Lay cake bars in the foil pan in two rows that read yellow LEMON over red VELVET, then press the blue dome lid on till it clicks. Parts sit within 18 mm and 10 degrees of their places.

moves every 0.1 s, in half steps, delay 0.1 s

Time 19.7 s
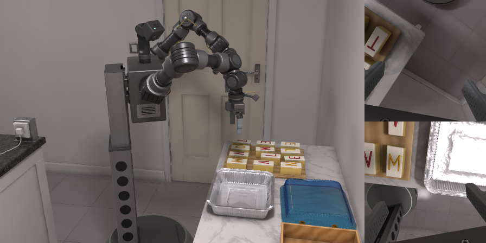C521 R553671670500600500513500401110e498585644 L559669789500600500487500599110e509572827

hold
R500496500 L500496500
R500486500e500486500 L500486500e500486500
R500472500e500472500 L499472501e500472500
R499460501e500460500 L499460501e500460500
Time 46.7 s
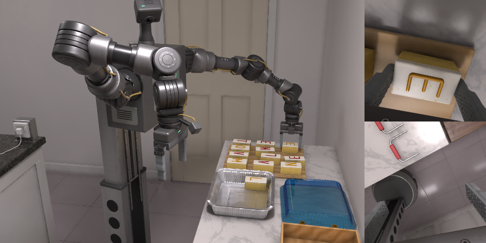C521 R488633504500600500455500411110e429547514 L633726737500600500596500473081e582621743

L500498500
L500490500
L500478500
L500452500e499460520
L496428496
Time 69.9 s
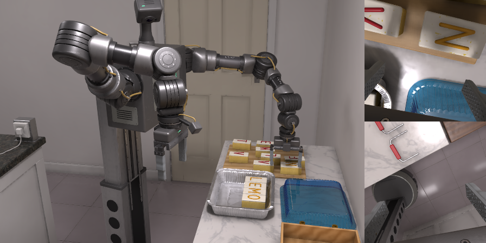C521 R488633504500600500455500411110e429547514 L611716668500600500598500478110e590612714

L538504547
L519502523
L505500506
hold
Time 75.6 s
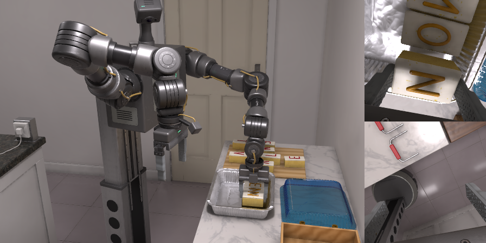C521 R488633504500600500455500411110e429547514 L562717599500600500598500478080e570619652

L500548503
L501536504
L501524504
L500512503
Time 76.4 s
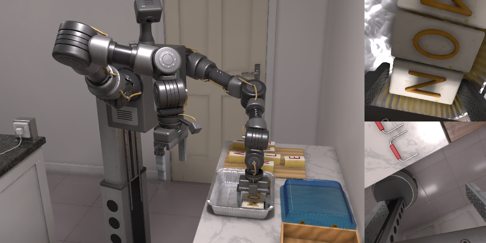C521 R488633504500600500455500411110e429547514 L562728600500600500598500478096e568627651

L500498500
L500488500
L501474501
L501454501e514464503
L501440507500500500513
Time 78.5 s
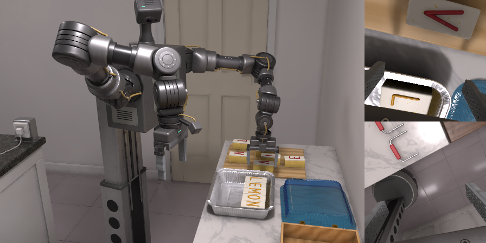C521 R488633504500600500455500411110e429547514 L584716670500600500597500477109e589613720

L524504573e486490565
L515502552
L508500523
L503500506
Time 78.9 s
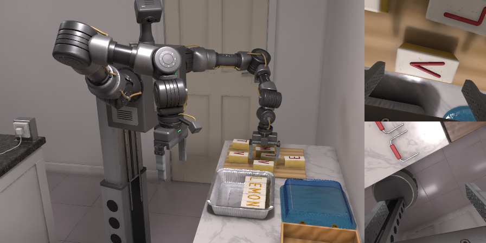C521 R488633504500600500455500411110e429547514 L588717686500600500597500477109e586611735

hold
L500500500
L500502503
L500512503
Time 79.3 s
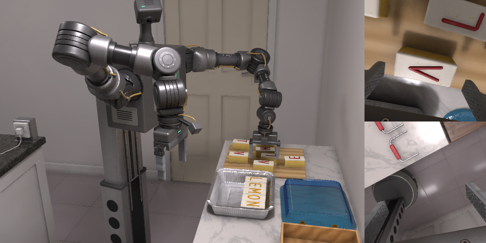C521 R488634504500600500455500411110e429547514 L589717686500600500597500477109e586611735

L500522500
L500532497
L499536499
L500530500
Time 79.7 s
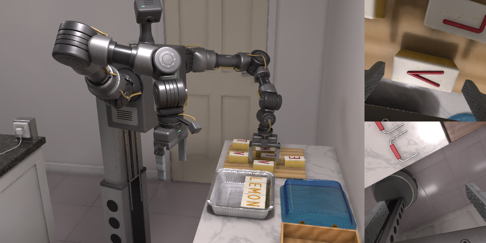C521 R488633504500600500455500411110e429547514 L589721686500600500597500477109e586614734

L500520500
L500510500
hold
hold
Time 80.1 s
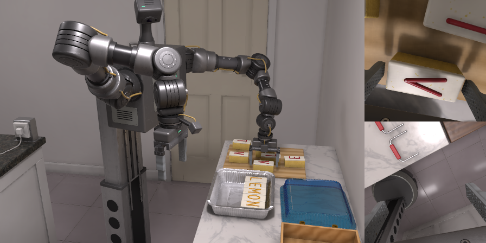C521 R488633504500600500455500411110e429547514 L589726686500600500597500477109e586617733

L500500500500500500470
hold
hold
hold
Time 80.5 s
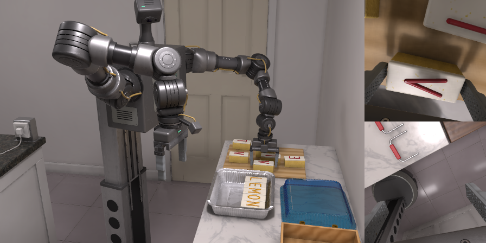C521 R488633504500600500455500411110e429547514 L589726686500600500597500477096e586617733

hold
hold
hold
hold
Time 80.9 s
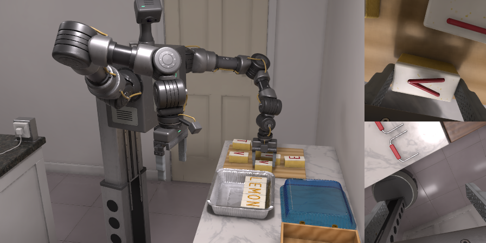C521 R488633504500600500455500411110e429547514 L589726686500600500597500477080e586617733

L500498500
L500490500
L500478500
L500452500
L496428496e502454511
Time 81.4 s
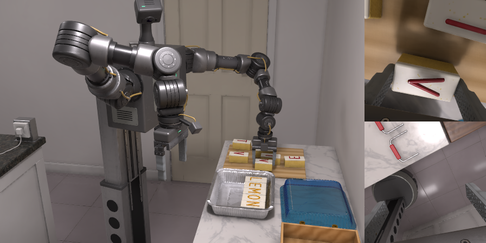C521 R488633504500600500455500411110e429547514 L589723687500600500597500477080e586616734

L474424481e506454497
L448438464e509468475
L424466445e515490445
L414490433e517508421
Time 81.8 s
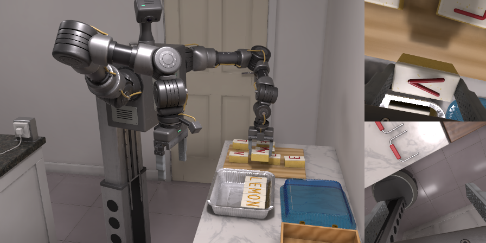C521 R488633504500600500455500411110e429547514 L581709681500600500597500477080e587608734

L407504431e516518409
L405506430e510524393
L407508431e503528385
L412508434500498500500e498526385
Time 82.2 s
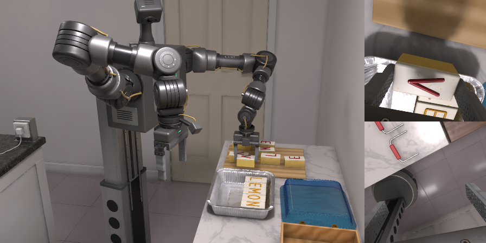C521 R488633504500600500455500411110e429547514 L562709667500600500597500477080e590611715

L428506449e493518403
L450504464
L475502482
L490500495
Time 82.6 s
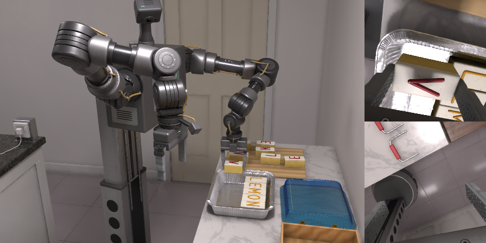C521 R488634503500600500455500411110e429547514 L549711656500600500598500478080e589615695

hold
hold
L501512499
L501528499
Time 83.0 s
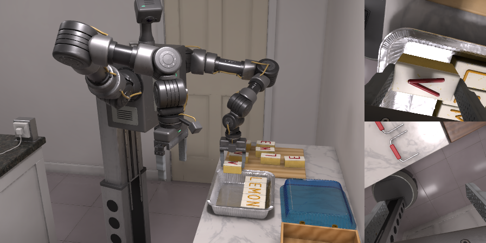C521 R488633504500600500455500411110e429547514 L548711657500600500598500478080e588615693

L500544500
L499552501
L501554501
L501548501
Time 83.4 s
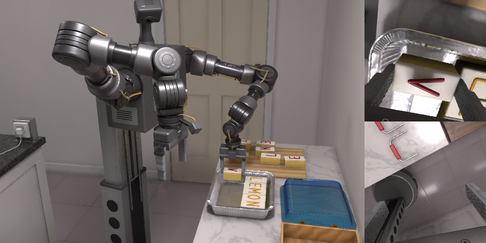C521 R488633504500600500455500411110e429547514 L548720656500600500598500478080e587622694

L500536500
L500524500
L499512499
L499508501500500500516
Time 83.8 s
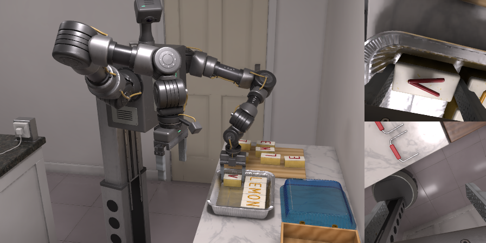C521 R488633504500600500455500411110e429547514 L549727656500600500598500478080e586629695

hold
hold
hold
L500498500
L500488500
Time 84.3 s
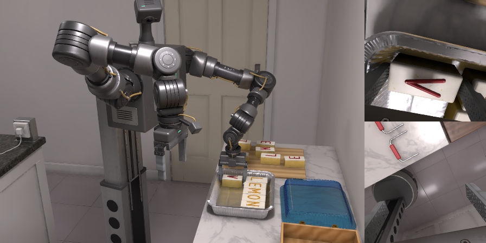C521 R488633504500600500455500411110e429547514 L549728656500600500598500478096e585630695

L500474500
L500454500
L506438503500500500509e514446498
L533440515
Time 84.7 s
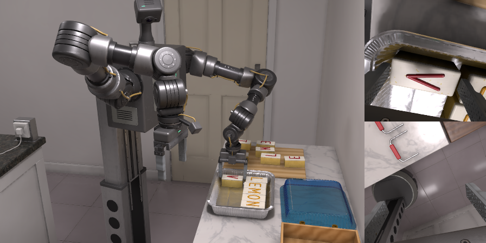C521 R488633504500600500455500411110e429547514 L549723656500600500598500478096e586626695

L565454530500498500500
L589476543500496500500
L601494551500496500500
L605504552500496500500
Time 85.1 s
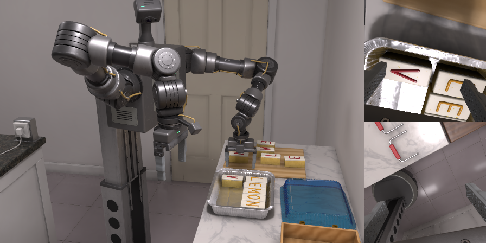C521 R488634503500600500455500411110e429547514 L560713662500600500598500479105e590615706

L606506550500496500500e496482575
L603506547500496500500e495482562
L604506548500496500500e494484552
L606506550499494499500
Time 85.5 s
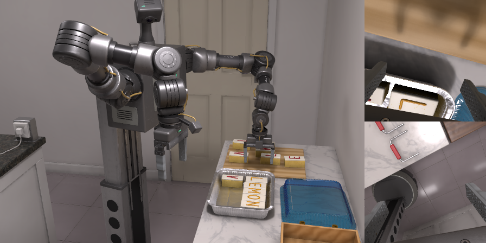C521 R488633504500600500455500411110e429547514 L582714672500600500598500482105e589611722

L606506550499494499500
L604506551
L604506548501496499500
L601506548501494499500
